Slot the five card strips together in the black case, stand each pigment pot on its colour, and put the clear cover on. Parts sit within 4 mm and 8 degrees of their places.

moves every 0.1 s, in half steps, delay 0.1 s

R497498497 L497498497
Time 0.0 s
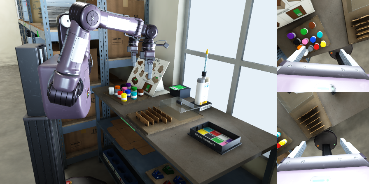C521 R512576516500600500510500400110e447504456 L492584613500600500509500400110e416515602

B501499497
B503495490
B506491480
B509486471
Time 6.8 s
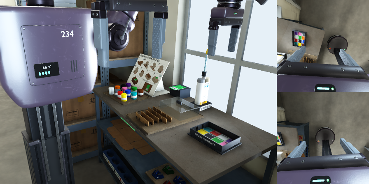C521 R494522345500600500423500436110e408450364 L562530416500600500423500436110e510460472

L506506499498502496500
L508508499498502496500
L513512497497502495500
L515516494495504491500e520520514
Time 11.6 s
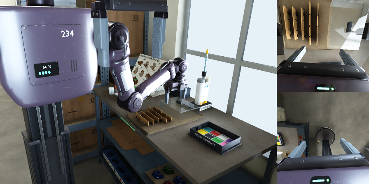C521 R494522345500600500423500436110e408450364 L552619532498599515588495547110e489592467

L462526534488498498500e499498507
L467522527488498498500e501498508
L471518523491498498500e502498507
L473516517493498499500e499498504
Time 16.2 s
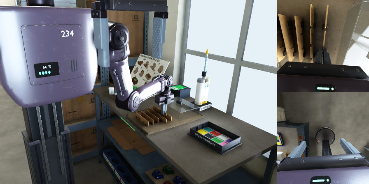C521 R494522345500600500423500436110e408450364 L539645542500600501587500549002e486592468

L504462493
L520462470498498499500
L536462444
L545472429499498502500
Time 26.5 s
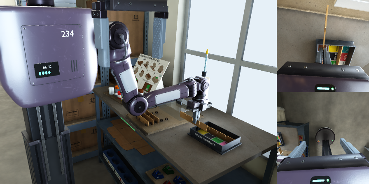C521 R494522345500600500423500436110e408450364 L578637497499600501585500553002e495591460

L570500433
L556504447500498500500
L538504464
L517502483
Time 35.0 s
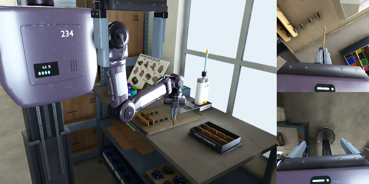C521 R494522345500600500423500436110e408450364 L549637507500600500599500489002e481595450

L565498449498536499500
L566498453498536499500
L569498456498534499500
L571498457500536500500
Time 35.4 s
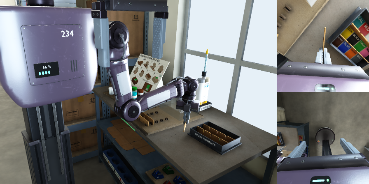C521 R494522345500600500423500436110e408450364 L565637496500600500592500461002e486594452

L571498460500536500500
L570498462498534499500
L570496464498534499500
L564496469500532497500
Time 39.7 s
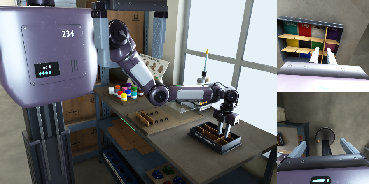C521 R494522345500600500423500436110e408450364 L604641478500600500559500420024e516580461

L429484543500466500500
L420494548500466500500
L418498549500464500500
L420500548500464503500
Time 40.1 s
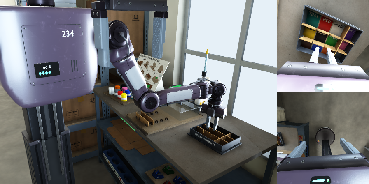C521 R494522345500600500423500436110e408450364 L590638486501600500577500437024e504588458

L421500546500464503500
L420498548500464500500
L420498548500464500500
L420498548500464500500
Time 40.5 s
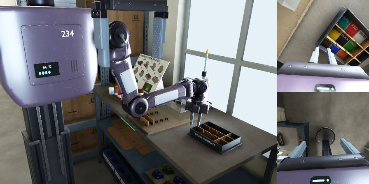C521 R494522345500600500423500436110e408450364 L572638497500600500592500461024e493593456

L421498549500464500500
L421500549502464501500
L420500548502464501500
L420498548500464500500
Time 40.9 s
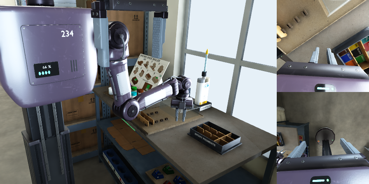C521 R494522345500600500423500436110e408450364 L555638508500600500599500488024e484595453

L420498548500464500500e483502489
L420500548500464500500
L420500548500464500500
L421498549500464500500
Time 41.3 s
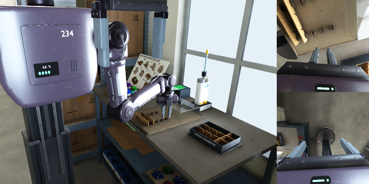C521 R494522345500600500423500436110e408450364 L537638518500600500599500517024e479595450

L421498549502464501500
L422500545500466503500
L436504538500474500500
L453508529500484500500
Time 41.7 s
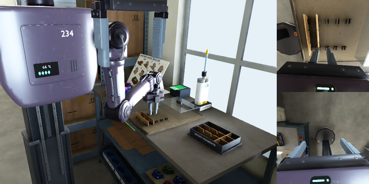C521 R494522345500600500423500436110e409450364 L519638529500600500590500543024e476596451

L475506515500492500500
hold
hold
hold
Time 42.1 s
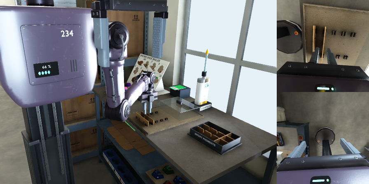C521 R494522345500600500423500436110e409450364 L513639533500600500587500550024e476596451

hold
L496516502
L497534503502502501500
L499540502
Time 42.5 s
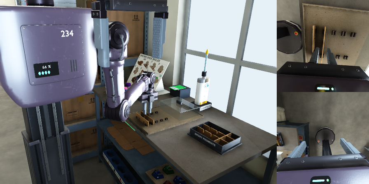C521 R494522345500600500423500436110e409450364 L513641533500600500587500550024e476596451

L499534502500500500476
L497520500
hold
hold
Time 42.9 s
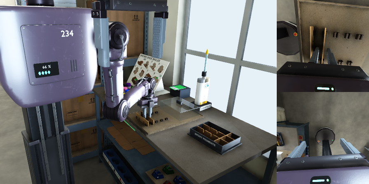C521 R494522345500600500423500436110e409450364 L513648533499600500587500549024e474596452

hold
hold
hold
hold
L497480500
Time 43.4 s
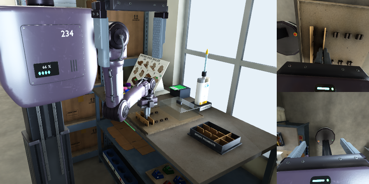C521 R494522345500600500423500436110e409450364 L513648533500600500587500549002e474596451

L498462499
L501460498500504500500
L507468495500508500500
L527474486500518500500
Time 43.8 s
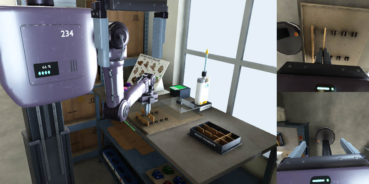C521 R494522345500600500423500436110e409450364 L514641533499600501588500548002e475596451

L546478475500528500500
L558484467500532500500
L562490465498534499500
L563494464498534499500
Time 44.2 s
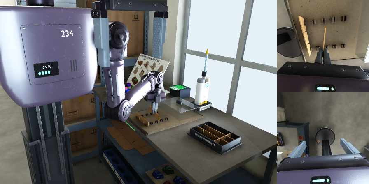C521 R494522345500600500423500436110e409450364 L525637527499600501596500528002e476596451

L563496464498534499500
L562496465500534500500
L562498465500534500500
L563498464498534499500
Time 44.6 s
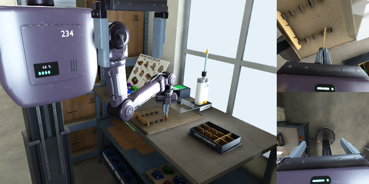C521 R494522345500600500423500436110e409450364 L540637519499600501600501502002e479595452

L565498465498534499500
L563498464498534499500
L562498465500536497500
L562498465501534498500
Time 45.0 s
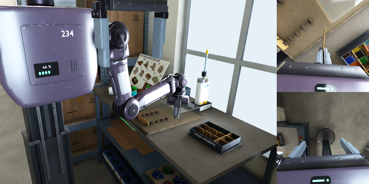C521 R494522345500600500423500436110e408450364 L555637511500600500597500475002e485594454

L562498465500534500500
L563498464498534499500
L563498464498534499500
L562496465500534500500
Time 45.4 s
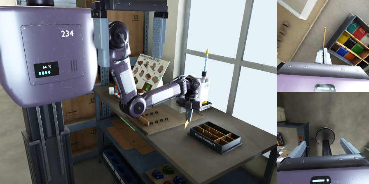C521 R494522345500600500423500436110e408450364 L569637503500600500587500450002e492593457

L563496464498534499500
L563498464498534499500
L562498465500534497500
L562498465500534497500
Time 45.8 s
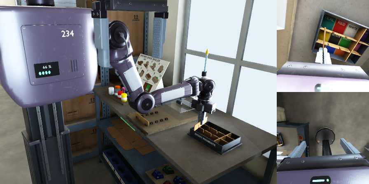C521 R494522345500600500423500436110e408450364 L584637495499600500570500429002e501589459

L559500466500532500500
L551504469500520500500
L539506478498508499500
L520502488
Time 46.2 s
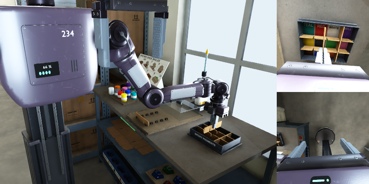C521 R494522345500600500423500436110e408450364 L597638488499600500555500417002e511584462

hold
hold
hold
L497498500
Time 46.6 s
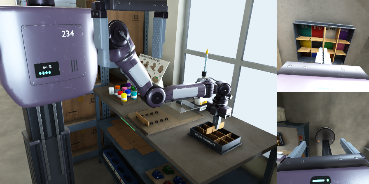C521 R494522345500600500423500436110e408450364 L599638487500600499555500416002e513582462

hold
L498506499
L498522499503500500500e504494514
L497530500
L494532501
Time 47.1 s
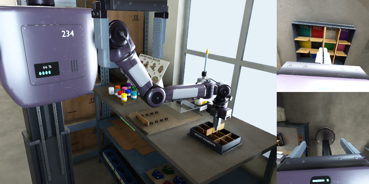C521 R494522345500600500423500436110e408450364 L599641487500600500555501417002e513582463

L497530500
L497530500
L497522500
hold
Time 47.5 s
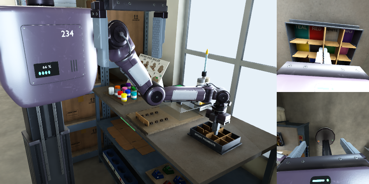C521 R494522345500600500423500436110e408450364 L599648487500600501555501417002e513581465

L497502500
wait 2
L497502500500502500522
hold
L497502500500500500500
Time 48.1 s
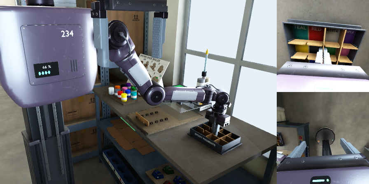C521 R494522345500600500423500436110e408450364 L599649487500600501555501416002e513581465

hold
hold
hold
hold
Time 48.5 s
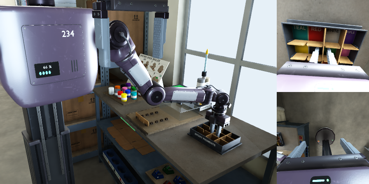C521 R494522345500600500423500436110e408450364 L599650487500600501555501416024e513582465

L496496499
hold
hold
L497480500
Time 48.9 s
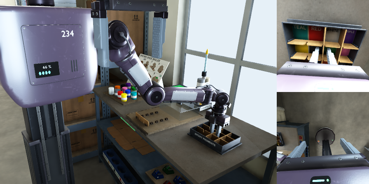C521 R494522345500600500423500436110e408450364 L599650487500600501555501416024e513582465

L497464500
L494458501500494500500
L486458504500484500500
L466464513500476500500
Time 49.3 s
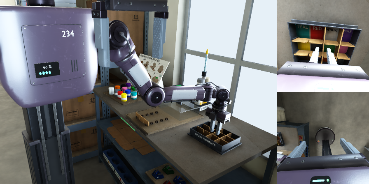C521 R494522345500600500423500436110e408450364 L599644487500600501556501417024e512582464

L441472524500470500500
L427484533500466500500
L421494536500464500500
L418498537500464500500
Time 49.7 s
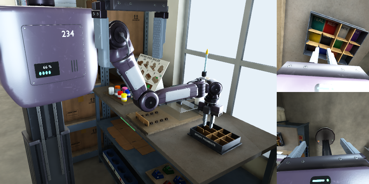C521 R494522345500600500423500436110e408450364 L588638492500600501573500432024e504588460

L418500537500464500500
L420500535500464500500
L420498535499464502500
L420498535499464502500
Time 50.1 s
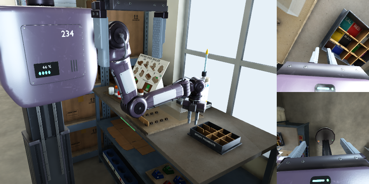C521 R494522345500600500423500436110e408450364 L570638500501600501589500455024e491593456

L418500537500464500500
L418500537500464500500
L420498535500466500500e471506482
L420498535502466501500e475504483
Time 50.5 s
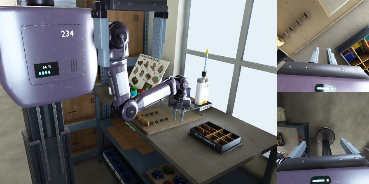C521 R494522345500600500423500436110e408450364 L552638508500600500598499482024e482595452

L420498535502464501500e476502485
L420498535500464500500e476502488
L420500535500464500500e479500488
L418500537500464500500e485500490
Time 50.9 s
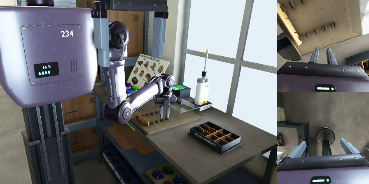C521 R494522345500600500423500436110e409450364 L534638516500600500600500509024e477596447

L418498537500464500500
L420498535499464502500
L424500533499466502500
L435506529500474500500
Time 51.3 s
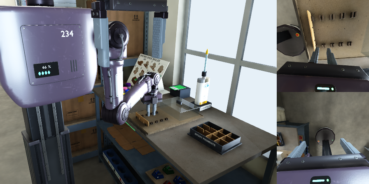C521 R494522345500600500423500436110e409450364 L516638523500600500593500537024e474596445

L451508522500484500500
L473506511502492501500
hold
hold
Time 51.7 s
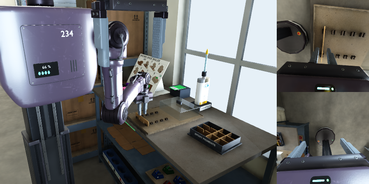C521 R494522345500600500423500436110e409450364 L506639528500600500587500550024e474596445

hold
L497516503
L497532503
L499538502
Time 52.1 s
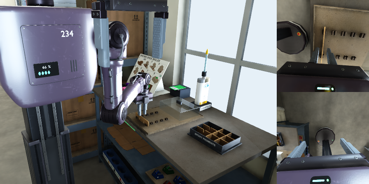C521 R494522345500600500423500436110e409450364 L506641528500600500587500550024e473596445

L497534500500500500476
L497520500
L497506500
hold
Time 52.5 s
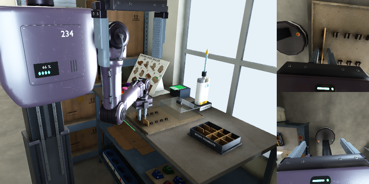C521 R494522345500600500423500436110e409450364 L506648529499600500587500550024e472596445

hold
hold
hold
hold
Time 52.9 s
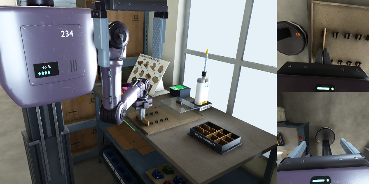C521 R494522345500600500423500436110e409450364 L506648529500600500587500550002e472596445

hold
L498480499
L498462499500502497500
L500462500498504499500
L507468498500508500500
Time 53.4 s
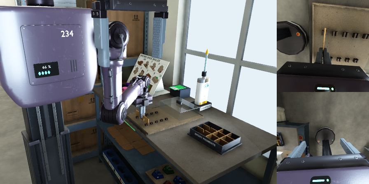C521 R494522345500600500423500436110e409450364 L506643528501600500587499549002e473596445

L526472490500518500500
L546476481500528500500
L559484478500532500500
L563490477500534500500
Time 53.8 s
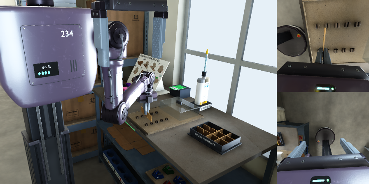C521 R494522345500600500423500436110e409450364 L514638526500600500594500534002e474596445

L563494477500534500500
L563496477500534497500
L564496475500534497500
L563498474500534500500
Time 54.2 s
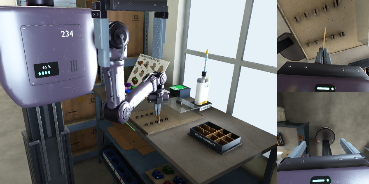C521 R494522345500600500423500436110e409450364 L529637520500600500600500508002e476596448

L561498475500534500500
L564498475498534499500
L564498475498534499500
L564498475501536498500
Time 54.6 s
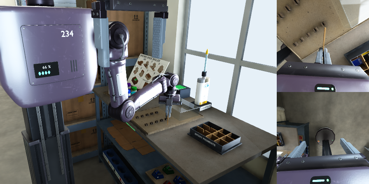C521 R494522345500600500423500436110e409450364 L543636515500600500598500481002e481595451

L563498477501536498500
L563498477498534499500
L564496475498534499500
L563496477501534498500
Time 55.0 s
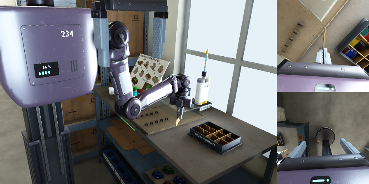C521 R494522345500600500423500436110e408450364 L558636509500600500589500455002e487594455

L561498475501534498500
L563498474498534499500
L564498475498534499500
L563498477500534500500
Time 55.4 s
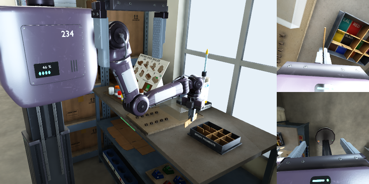C521 R494522345500600500423500436110e408450364 L573636504500600500574500433002e495592458

L563498477501534498500
L561498475500532497500
L552502478498520499500
L541506484500508500500
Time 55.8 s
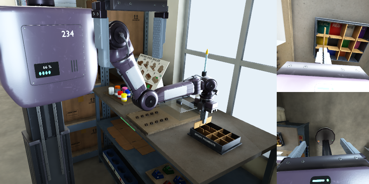C521 R494522345500600500423500436110e408450364 L588637499500600500556500417002e505587462

L521504494
L504498498
L496496499
hold
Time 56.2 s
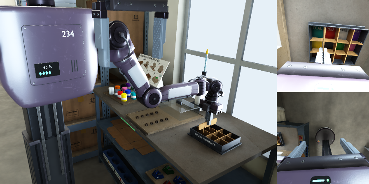C521 R494522345500600500423500436110e408450364 L592638497500600500554500416002e509584464

hold
hold
L499514502
L499530502
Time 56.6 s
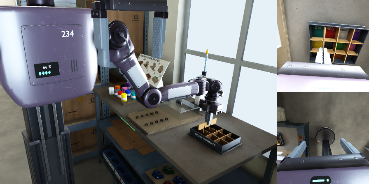C521 R494522345500600500423500436110e408450364 L592638497500600500554500416002e509585464

L499536502
L499532502e505494517
L497530500e503494515
L496530499
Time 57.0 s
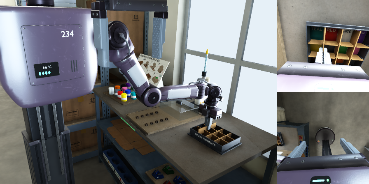C521 R494522345500600500423500436110e408450364 L592646498500600500554500416002e509584467

L497522497
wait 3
L497502500500500500522
hold
hold
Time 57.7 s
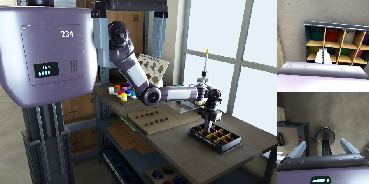C521 R494522345500600500423500436110e408450364 L592649497500600500554500416002e509584468

hold
hold
hold
hold
